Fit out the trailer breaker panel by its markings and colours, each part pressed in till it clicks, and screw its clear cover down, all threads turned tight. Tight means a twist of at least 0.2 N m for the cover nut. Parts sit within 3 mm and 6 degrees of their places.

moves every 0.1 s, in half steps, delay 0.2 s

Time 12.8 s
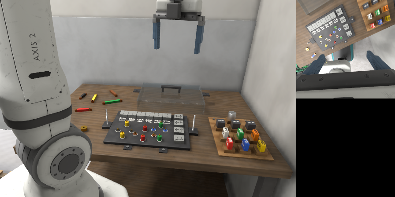C526 R519532398501600501588500453110e453467332

hold
B496500500
B485500500
B473500500
B467500500
B470500500
B480500500
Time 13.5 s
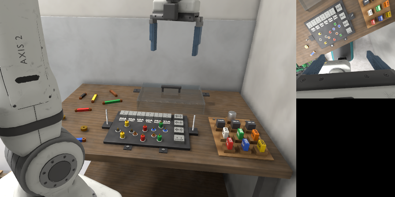C526 R516533394500600501588500453110e450467328

hold
hold
hold
hold
hold
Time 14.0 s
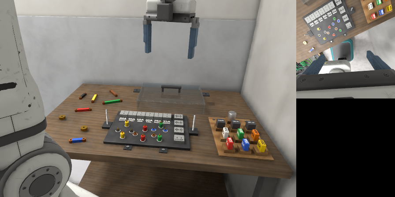C526 R512532386501600501588500453110e446467320

hold
R490506511500500500460
R477516523500498500460
R458530546500496500460
R443542564498494501460
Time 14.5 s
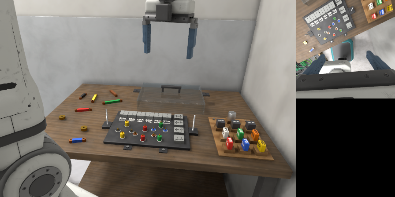C526 R511533387501600501588500453104e446467320

R434550577500494500460
R429554580500494500460
R426554579501494502460
R427554581501494502463
R428554583501494502500
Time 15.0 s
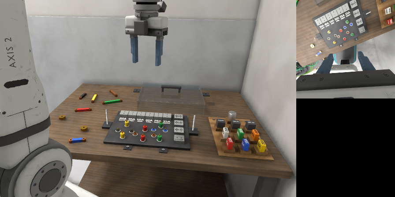C526 R496544404501600500591499458059e449467325

R428554583502494499500
R427552581502494499500
R427552581501494502500
R427554581501494502500
R428554583501494502500
